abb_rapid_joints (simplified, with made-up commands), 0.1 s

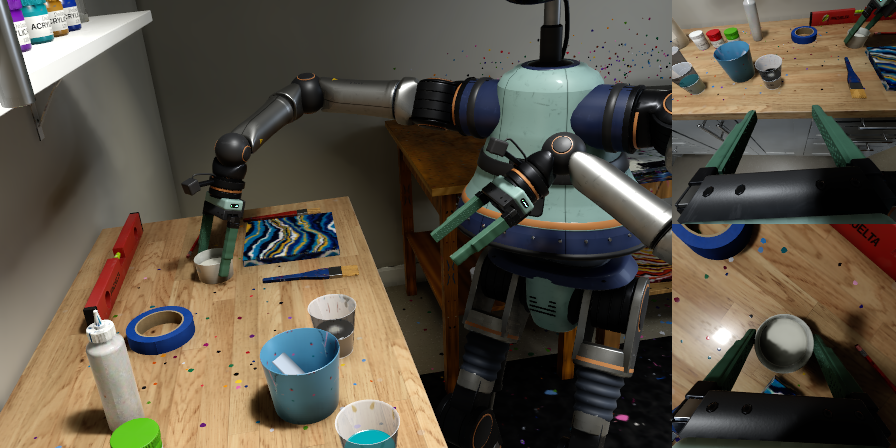R joints 115 77 -124 91 -95 61 28, 493 -494 32, 37 -9 -93, -22 -98 0, 80. L joints 59 28 -66 141 -151 84 54, 385 -24 130, 65 -54 -54, -65 -76 -1, 80. Torso joints 346. Camera 1180 423 578, -70 -59 -40, -61 78 -9
T_ROB_R: MoveAbsJ [115.3,76.8,-124.0,91.2,-95.2,60.9,28.4], v10, fine, tool0;
T_ROB_R: g_MoveTo 80.0;
T_ROB_L: MoveAbsJ [59.2,28.3,-65.9,141.3,-151.4,84.5,54.3], v10, fine, tool0;
T_ROB_L: g_MoveTo 80.0;
Set_torso [345.8];

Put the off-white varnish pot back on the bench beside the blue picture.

T_ROB_R: MoveAbsJ [115.8,77.3,-123.7,91.9,-95.4,61.7,28.5], v30, fine, tool0;
